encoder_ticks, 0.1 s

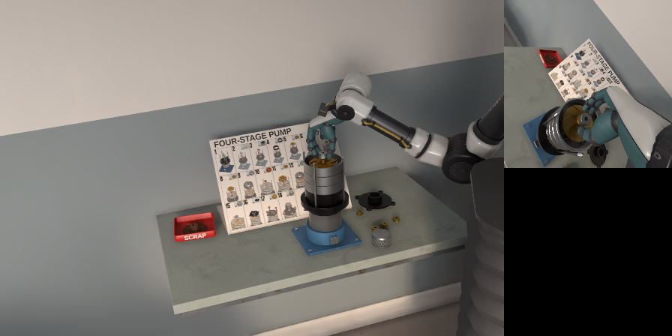R joints 20 18 103 -1 -91 29, 508 -374 281, -1 -1 -100, 86 -52 0, 30, tips 15 24 124, 24 70 126, 6 69 125, -10 40 63, -22 39 57. Torso joints 446. Base. Camera 247 947 880, 31 -85 -43, -95 -30 -9
2277,2249,3214,2033,1017,2381,30,15,24,124,24,70,126,6,69,125,-10,40,63,-22,39,57,446,0,0,2048

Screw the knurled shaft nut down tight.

2240,2386,3244,2349,1101,2156,30,15,25,124,24,70,126,6,70,125,-10,40,65,-21,39,58,446,0,0,2048
